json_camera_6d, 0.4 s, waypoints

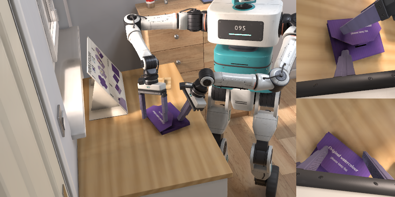R 30 88 1761, 10 96 26, -78 -9 61, 111. L 150 88 1743, -35 68 64, -33 -73 59, 0. Base. Camera 1064, -10 -83 -54
{"right": {"position": [0.030, 0.088, 1.761], "rotation": [-0.612, 0.266, -0.744, -0.785, -0.090, 0.613], "gripper": 0.111}, "left": {"position": [0.150, 0.088, 1.743], "rotation": [-0.875, 0.002, -0.484, -0.329, -0.734, 0.594], "gripper": 0.000}, "base": [0.000, 0.000, 0.000]}

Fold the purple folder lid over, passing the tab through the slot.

{"right": {"position": [0.033, 0.086, 1.761], "rotation": [-0.609, 0.271, -0.745, -0.788, -0.103, 0.607], "gripper": 0.110}, "left": {"position": [0.153, 0.097, 1.747], "rotation": [-0.877, 0.012, -0.480, -0.337, -0.728, 0.598], "gripper": 0.000}, "base": [0.000, 0.000, 0.000]}
